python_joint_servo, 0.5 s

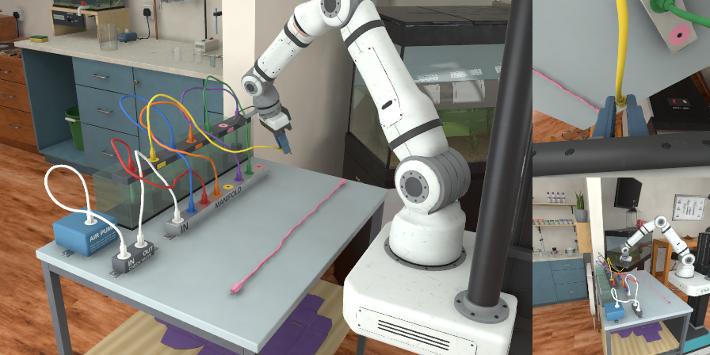R joints 21 32 99 -27 55 -59, 582 -271 120, -22 -33 -92, 82 -57 1, 13. Torso joints 492. Camera -60 984 671, 44 -79 -42, -87 -50 2
arm.servo_j([0.369, 0.553, 1.726, -0.465, 0.961, -1.030])
arm.gripper.move(0.013)
torso.move(0.492)

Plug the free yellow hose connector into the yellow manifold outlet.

arm.servo_j([0.384, 0.457, 1.792, 0.016, 0.837, -1.282])
arm.gripper.move(0.000)
